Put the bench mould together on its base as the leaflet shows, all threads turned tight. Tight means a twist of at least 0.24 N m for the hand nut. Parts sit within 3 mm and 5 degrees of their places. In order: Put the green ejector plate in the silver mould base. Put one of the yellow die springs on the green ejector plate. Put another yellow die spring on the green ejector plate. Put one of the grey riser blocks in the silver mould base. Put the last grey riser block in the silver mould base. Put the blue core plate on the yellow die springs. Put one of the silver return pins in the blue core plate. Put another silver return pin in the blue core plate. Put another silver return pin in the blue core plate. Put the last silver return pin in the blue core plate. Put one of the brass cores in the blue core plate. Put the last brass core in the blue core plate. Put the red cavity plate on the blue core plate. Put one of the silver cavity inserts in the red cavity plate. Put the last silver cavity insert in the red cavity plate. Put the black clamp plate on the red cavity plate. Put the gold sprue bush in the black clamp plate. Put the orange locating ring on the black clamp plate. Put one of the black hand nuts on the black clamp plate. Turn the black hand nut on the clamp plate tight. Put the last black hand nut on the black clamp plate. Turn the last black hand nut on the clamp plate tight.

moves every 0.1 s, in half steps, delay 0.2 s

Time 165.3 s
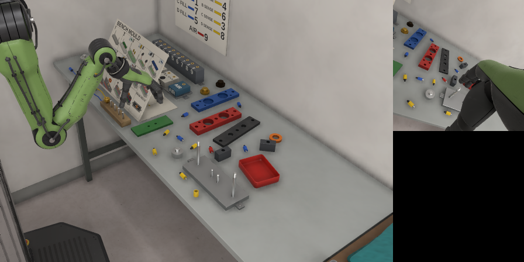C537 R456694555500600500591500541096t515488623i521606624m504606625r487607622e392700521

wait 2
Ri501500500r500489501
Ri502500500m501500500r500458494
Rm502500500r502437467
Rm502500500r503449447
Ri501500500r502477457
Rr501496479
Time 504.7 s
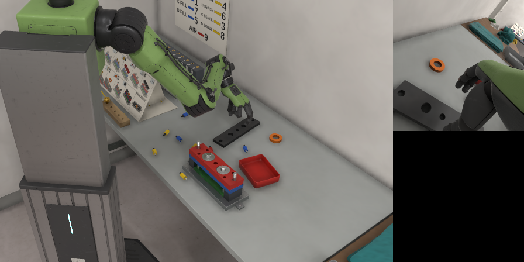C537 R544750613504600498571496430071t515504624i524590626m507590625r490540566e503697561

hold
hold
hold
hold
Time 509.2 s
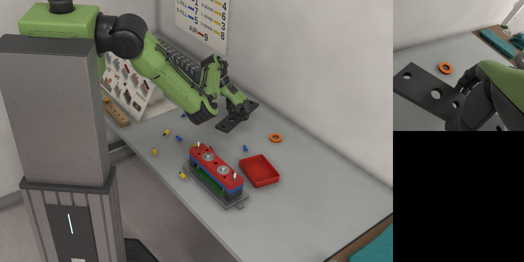C537 R542744617508600505583496444052t515514624i524580625m506581625r490543556e506700556

R482448549499466504500t503538490i498480497m499482495
R480452557498466506500t503534492i498483497m499484496
R479460560498466508500t502528494i498486498m499487497
R479466560498466508500t502523496i499488499m500489498
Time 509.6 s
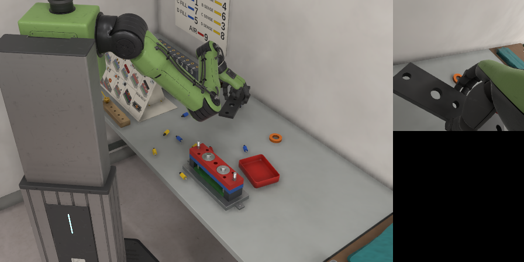C537 R539734628504600506595498467052t515514625i524580625m506581625r490543556e507699560

R480474557498466506500t502520497i499490499m500491498
R481480555501466504500t502518497i499491499
R482484551501466503500t502521497i499489499
R483486547499466502500t502529494i499485498m499486497
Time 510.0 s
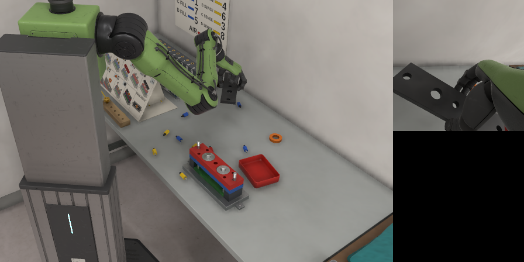C537 R534728640498600504600503493053t515513624i523581626m507581625r490543556e505699568

R482492545499468502500t502537490i499481496m499482495
R485494541500472500500t503540488i498479496m499481494
R488500532500478500500t503539489i498480496
R490500524502484501500t503538490i498481497m500482495
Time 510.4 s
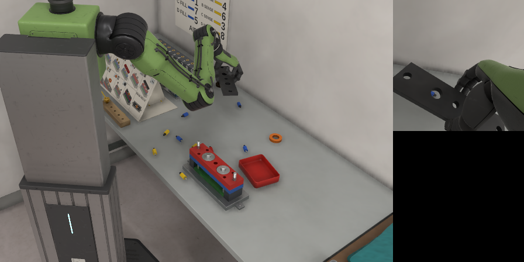C537 R531727650496600503599504517052t515513624i524580625m506580625r490543556e502699573

R492500512t503535491i499482497m500484496
R497498503t502531493i499485498m500486497
R498498499500500500500t502526494i499487498m500488497
Rt501523496i499489499m500490498
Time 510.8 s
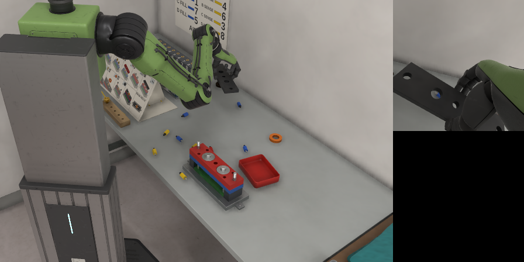C537 R530727653496600503597504524052t515513625i523580625m506580625r490543556e500699574

Rt501520497i500490499m500491498 B499500499
Rt501522497i499489499m499490498 B496500494
Rt502525495i499488498m499489497 B489500485
Rt502530494i499486498m499487497 B481500475
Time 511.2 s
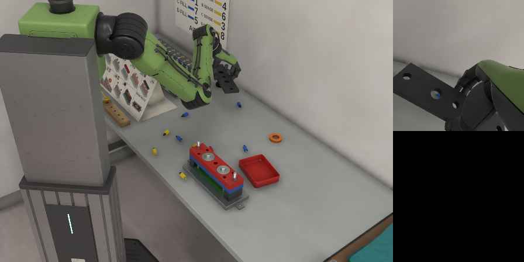C537 R531727651496600502597504523053t515513625i524580626m507581625r490543556e501699573

R500494492t503534492i499483497m500484496 B473501468
Rt503538490i499481497m500482495 B466501461
R499494496 B460501453
Rt503537490 B456501445
